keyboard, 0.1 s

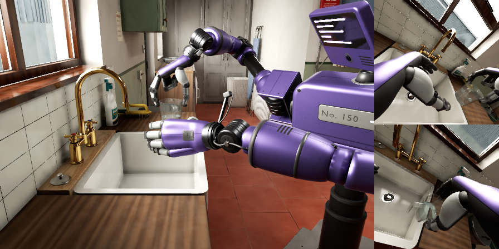R -81 314 1355, 1 100 -3, -99 1 12, 109, tips 26 14 218, 42 149 219, 11 149 219, -18 75 98, -39 73 89. L -53 353 1056, -17 29 94, 98 0 18, 150, tips 26 7 218, 37 -169 220, 7 -170 219, -22 -171 213, -48 -171 185. Camera 1383, 0 31 95, 100 0 0

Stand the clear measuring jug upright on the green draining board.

R> w22 x14 L> x1
